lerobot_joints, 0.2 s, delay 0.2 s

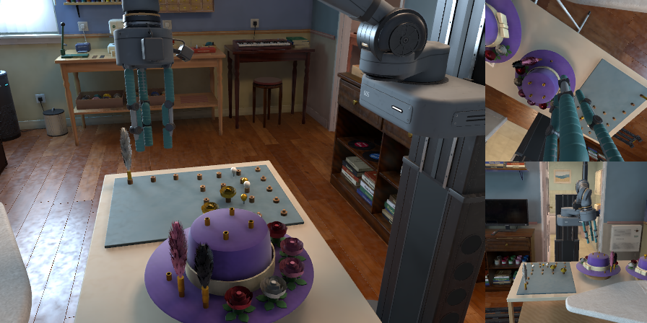R joints -35 40 50 59 -13 85 -107, 664 109 1065, 1 19 -98, 96 -28 -5, 43. Torso joints 861. Camera 652 831 1336, -20 -89 -41, -98 22 0
{"j1.pos": -35.1, "j2.pos": 39.6, "j3.pos": 49.9, "j4.pos": 59.0, "j5.pos": -13.1, "j6.pos": 85.3, "j7.pos": -106.5, "grip.pos": 34, "t1.pos": 861.4}

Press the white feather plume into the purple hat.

{"j1.pos": -33.0, "j2.pos": 47.0, "j3.pos": 51.8, "j4.pos": 58.6, "j5.pos": -14.9, "j6.pos": 76.8, "j7.pos": -108.4, "grip.pos": 34, "t1.pos": 861.1}
